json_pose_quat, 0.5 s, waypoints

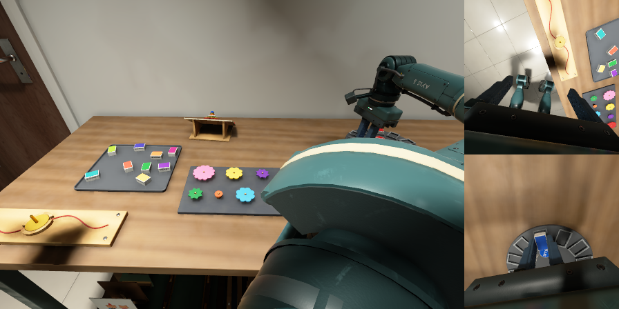R 74 -740 44, 1 1 -100, 74 -68 0, 21. L 462 4 225, 0 0 -100, 0 -100 0, 110. Base. Head -54 37. Camera 81 -70 393, 47 -65 -60, -81 -59 0
{"right": {"position": [0.074, -0.740, 0.044], "rotation": [0.003, -0.916, -0.402, -0.006], "gripper": 0.021}, "left": {"position": [0.462, 0.004, 0.225], "rotation": [0.000, 1.000, 0.000, 0.000], "gripper": 0.110}, "base": [0.000, 0.000, 0.000], "head": [-0.941, 0.644]}

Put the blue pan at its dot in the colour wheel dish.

{"right": {"position": [0.074, -0.740, 0.030], "gripper": 0.018}}
